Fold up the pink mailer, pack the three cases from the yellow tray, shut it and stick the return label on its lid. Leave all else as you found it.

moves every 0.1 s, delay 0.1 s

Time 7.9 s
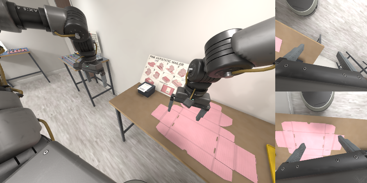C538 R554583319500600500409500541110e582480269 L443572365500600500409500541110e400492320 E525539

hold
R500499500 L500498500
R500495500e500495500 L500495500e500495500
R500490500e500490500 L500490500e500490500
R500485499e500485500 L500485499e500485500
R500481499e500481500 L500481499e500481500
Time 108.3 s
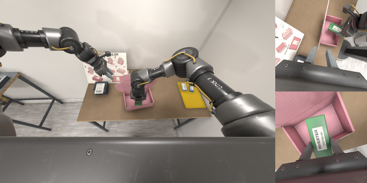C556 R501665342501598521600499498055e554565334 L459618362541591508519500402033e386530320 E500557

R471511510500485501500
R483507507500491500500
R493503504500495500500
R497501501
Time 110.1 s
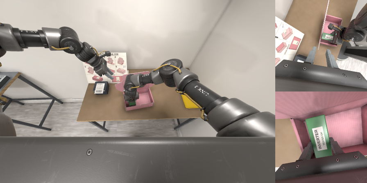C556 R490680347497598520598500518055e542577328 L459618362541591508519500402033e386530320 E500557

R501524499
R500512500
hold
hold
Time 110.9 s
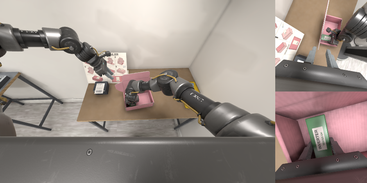C556 R490691347496598520598500519058e541586324 L458618362541591508519500402033e386530320 E500557

hold
R501498500
R501482500
R501462500
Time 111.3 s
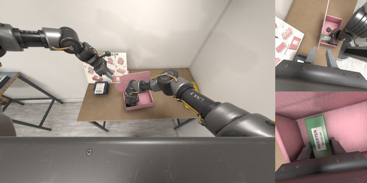C556 R490691347496598520598500519063e541586324 L459618362541591508519500402033e386530320 E500557

R501450500
R502450499
R514455498500502500500
R529462496500504500503
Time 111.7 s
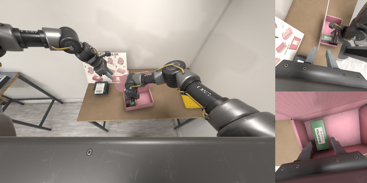C556 R490674347496598520598500519063e546575329 L458618362541591508519500402033e386530320 E500557

R548476494500506500500
R561488492500507499504
R567495492499508500500e559493503
R568496494499508500500e562490500
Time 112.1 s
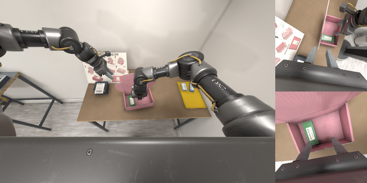C556 R507663344498598521599500511067e563568334 L459618362542591508519500402033e386530319 E500557

R567496499500507500500
R567496505500506499500
R565496513499505499500
R563496518499503500503
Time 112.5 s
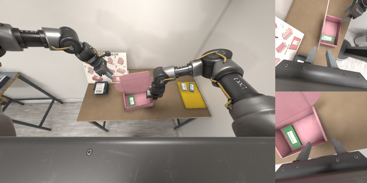C556 R535661344500598522600500501067e589565332 L459618362541591508519500402033e386530320 E500557

R562496524500502500500
R561496528
R559495531500501500500e538487482
R558495532
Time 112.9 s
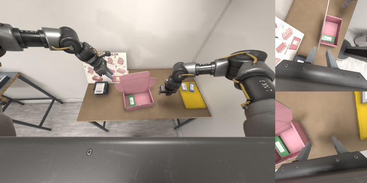C556 R560660353501598521600500498070e610561325 L458618362541591508519500402033e385530320 E500557

R557495532500501500500
R557496532
R558495532
R558496531500501500500
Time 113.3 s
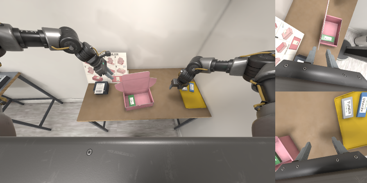C556 R583658367501598521600500497070e622557318 L458618362541591508519500402033e386530320 E500557

R558495531
R557495531
R551496528
R543497524501501499500
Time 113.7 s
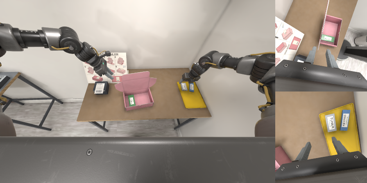C556 R607656379500598520600500496070e625556316 L458618362541591508519500402033e385530320 E500557

R530498517
R519498511
R510499505
R505499502500500500500
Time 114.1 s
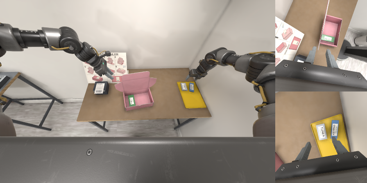C556 R620655387501598521600500496070e622557318 L458618362541591508519500402033e385530319 E500557

R501500501
hold
hold
hold
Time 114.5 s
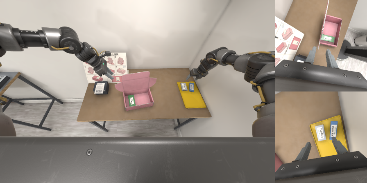C556 R622655388501598521600500496070e622558318 L458618362541591508519500402033e386530320 E500557

hold
hold
hold
R499499500
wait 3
R500502499 L500502500
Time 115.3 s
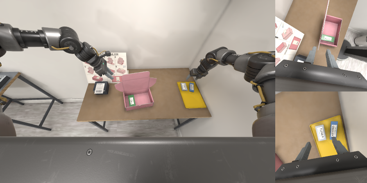C556 R622655388501598521600500496070e622558318 L458618362541591508519500402033e386530320 E500557

R500508499e499505501 L500508500e501506500
R500516500e499513501 L500516500e501515500
R500524501e499522501 L500524500e500523500
R500528500e499527501 L500528500e500527501
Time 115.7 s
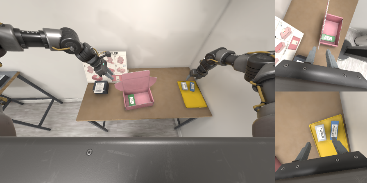C556 R622655388501598521600500496070e622556319 L458618363541591508519500402033e386529320 E500557

R500525500e499524500 L500525500e500524501
R500520500e500520500 L500519500e500519500
R500519500e500520500 L500519500e500519500
R500519499e500520500 L500519499e500520500
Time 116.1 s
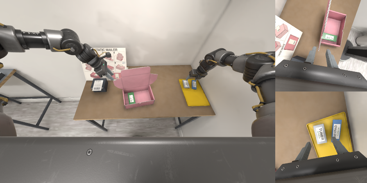C556 R622657388501598521600500496070e621558318 L458620362541591508519500402033e386531320 E500557

R500516500e501517500 L500516500e500517500
R500509500e502511499 L500509500e500512498
hold
hold
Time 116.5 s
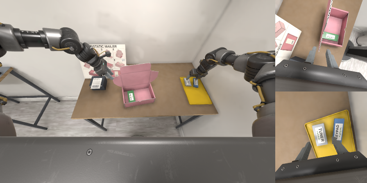C556 R622655388501598521600500496070e622557318 L458619362541591508519500402033e386530320 E500557

hold
hold
hold
R500513501500501500500
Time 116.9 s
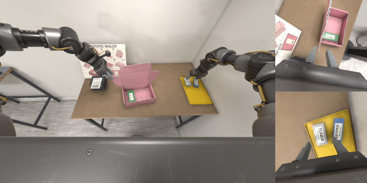C556 R622655388501598521600500496070e622557319 L459618362541591508519500402033e386530320 E500557

R500525502
R500530501500501500500
R500526502500501500500
R500524501
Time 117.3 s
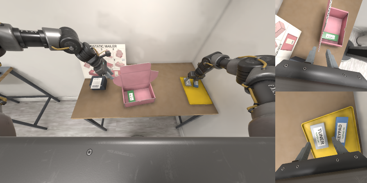C556 R622664388501598521600500494070e618563320 L459618362541591508519500402033e386530320 E500557

R499521500
R500513499
hold
hold
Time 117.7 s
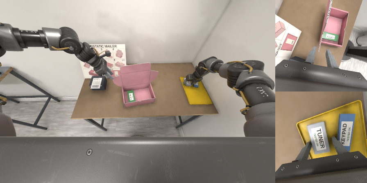C556 R621671388501598520600500494070e614570321 L459618362541591508519500402033e386530320 E500557

R500500500500500500493
hold
hold
hold
R500500500500500500493
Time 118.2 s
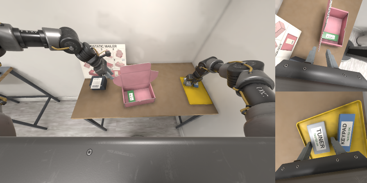C556 R621671388501598520600500494063e614570321 L459618362541591508519500402033e386530320 E500557

hold
R500500500500500500493
hold
R500500500500500500493
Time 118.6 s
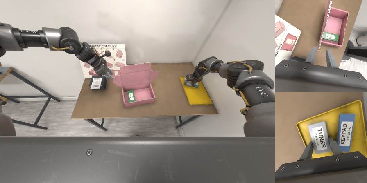C556 R621671388501598520600500494052e614570321 L459618362541591508519500402033e386530320 E500557

hold
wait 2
R500476500
R500452500
R496437498
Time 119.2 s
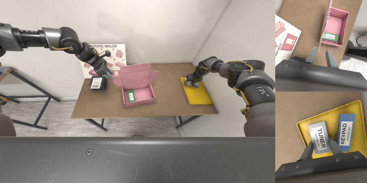C556 R621671388501598520600500494051e615567321 L459618362541591508519500402033e386530320 E500557

R487441491
R470456481
R455474472500499500500e517476488
R445489467
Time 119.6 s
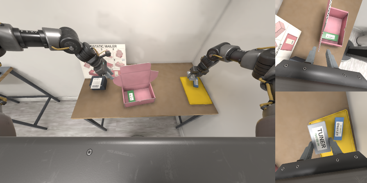C556 R616646385501598521600500494051e626551316 L459618362541591508519500402033e386530320 E500557

R441496464
R440500463499499500500
R440501463
R440501463
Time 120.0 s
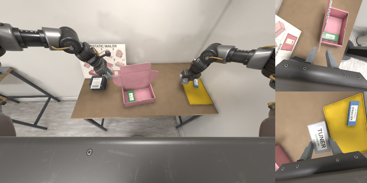C556 R593643371502598521600499495051e627548315 L459618362541591508519500402033e386530320 E500557

R440501464500499501500e478499517
R441501465500498501500e471499520
R439500466e463502523
R438500471499497500500
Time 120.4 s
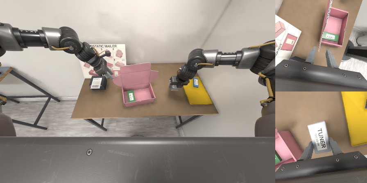C556 R572643358501598521600500496051e619548321 L458618362541591508519500402033e386530319 E500557

R435500478499496500500
R432502486499494500500
R431501494500493500500
R431500503500491500500e436500516
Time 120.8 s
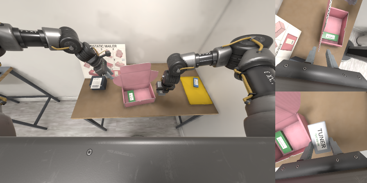C556 R543644347500598521600500502051e598550331 L458618362541591508519500402033e386530320 E500557

R433501508500491500500
R444506510500492500500
R456511507501494501500
R472511505501496501500
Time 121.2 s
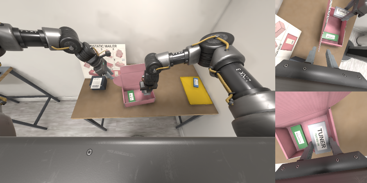C556 R519644349498598520599500512051e573552336 L459618362541591508519500402033e386530320 E500557

R483508503501497501500
R492504502500498500500
hold
R499500500
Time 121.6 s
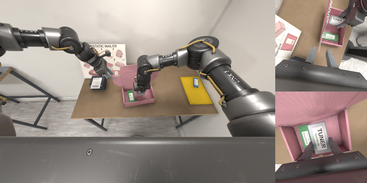C556 R508648351496598520598500518051e565555336 L459618362541591508519500402033e386530319 E500557

R500500500
hold
hold
hold
R499514500
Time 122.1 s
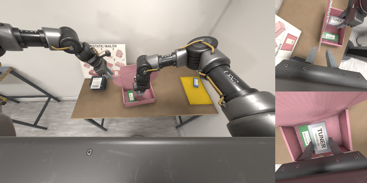C556 R507649351496598520598500519051e565555336 L459618362541591508519500402033e386530320 E500557

R499529500
R499538500
R499538500
R500534499
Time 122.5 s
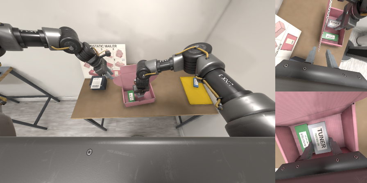C556 R507656351497598520598500519051e563562335 L459618362541591508519500402033e386530320 E500557

R500526499
R497517499
R494511499
R496505499
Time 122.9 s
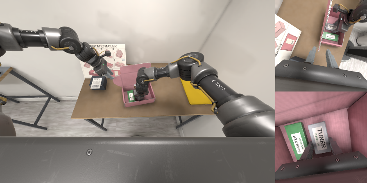C556 R506670351496598520598500519051e561570333 L459618362541591508519500402033e386530320 E500557

R498502499
hold
hold
R501500500500500500510
R501500500500500500508
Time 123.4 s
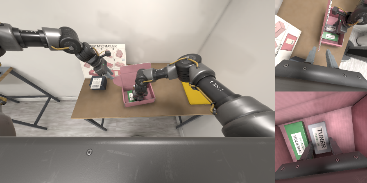C556 R505671351496598520598500519051e560571333 L459618362541591508519500402033e386530320 E500557

hold
R501496500
R501479501
R501460501e505470507
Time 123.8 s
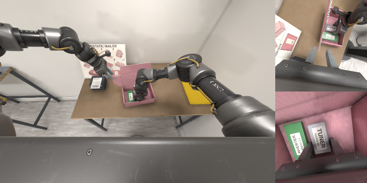C556 R506671350496598520598500519059e561571333 L459618362541591508519500402033e386530320 E500557

R500451500e504464507
R503450499e506463506
R517457496500501500500
R534465493500502499500
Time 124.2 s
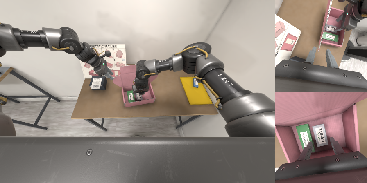C556 R506653351496598521598500519059e563559336 L459618362541591508519500402033e386530320 E500557

R552480490500502499500
R562493488499503499500
R568500489499504499500
R569501492499504499500
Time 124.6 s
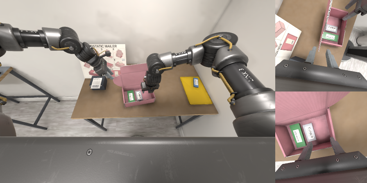C556 R524643347498598521599499516059e581551335 L459618362541591508519500402033e386530320 E500557

R568501498500505498500e561494483
R567500505500506498500e556492479
R566499513500506498500
R565500519499507498503
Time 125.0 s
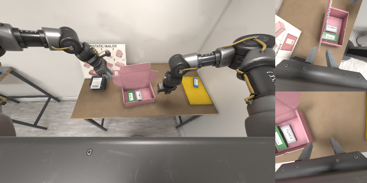C556 R552643346501598521600497509059e606549328 L458618362541591508519500402033e386530320 E500557

R564500525499508497500
R563500528500508497500
R562500529500508497500
R561500530500509497500e520496486
